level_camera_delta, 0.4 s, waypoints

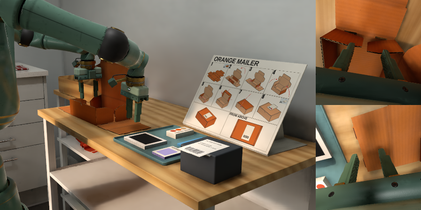R -88 321 1245, -6 100 8, -62 -10 78, 40. L -303 296 1528, 0 100 0, 80 0 59, 54. Base. Camera 375, 0 22 98, 100 0 0

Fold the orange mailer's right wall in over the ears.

R500521501500500500500 L500507500499500500501 B500500500
